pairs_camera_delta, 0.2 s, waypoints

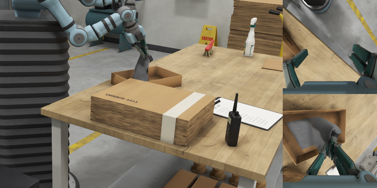R 16 -194 1852, 38 74 55, 76 -59 27, 3. L -74 -337 2171, -6 94 33, -28 -33 90, 120. Camera 588, 6 -94 -33

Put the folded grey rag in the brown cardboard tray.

R: position x=+46 y=+44 z=+38 rotation rx=+0.0 ry=-1.2 rz=+0.3 grip=-3 | L: position x=+0 y=+0 z=+0 rotation rx=-0.1 ry=+0.0 rz=+0.0
